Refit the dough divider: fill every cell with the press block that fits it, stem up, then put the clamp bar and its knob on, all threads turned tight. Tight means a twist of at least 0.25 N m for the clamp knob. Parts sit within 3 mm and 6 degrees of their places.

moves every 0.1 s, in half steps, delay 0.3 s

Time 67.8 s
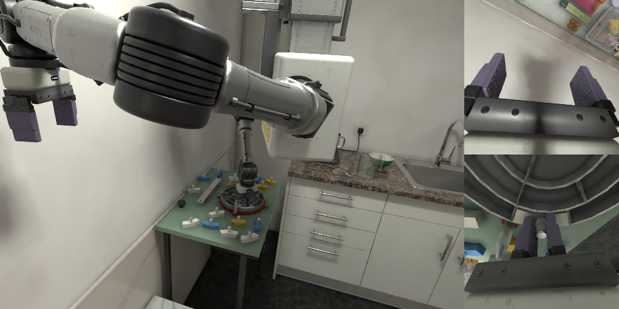C521 R529677533500600500594500534021e523573590 L419540367500600500497500400094e486506321

R500476500
R496450493
R489424476e495466516
R477420449500502500512e479484502
R464438417e457520475
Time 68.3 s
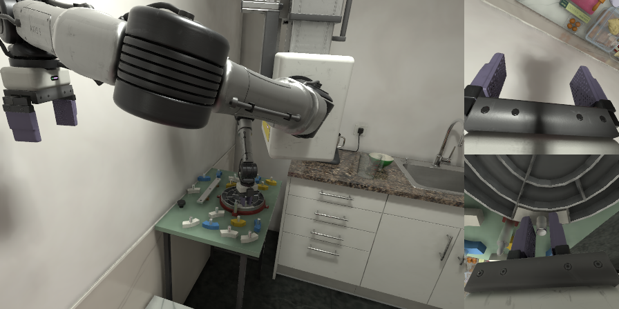C521 R529675533500600500594500534023e523572591 L419540367500600500497500400094e486506321

R457468394500502500500e436554448
R451498383500502500500
R452518385500502500500
R456528392500502500500
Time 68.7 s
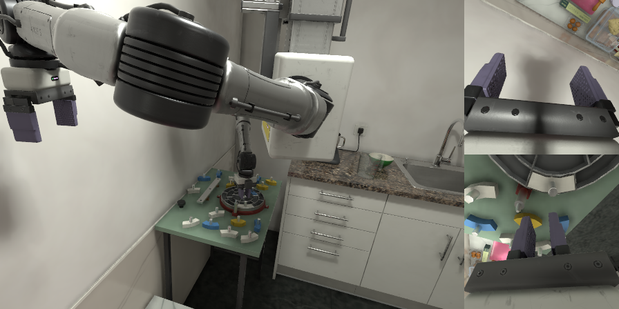C521 R524660523500600500594500533023e519569591 L419540367500600500497500400094e486506321

R462530409500502500500
R470528428500502500500
R480522450
R486516466
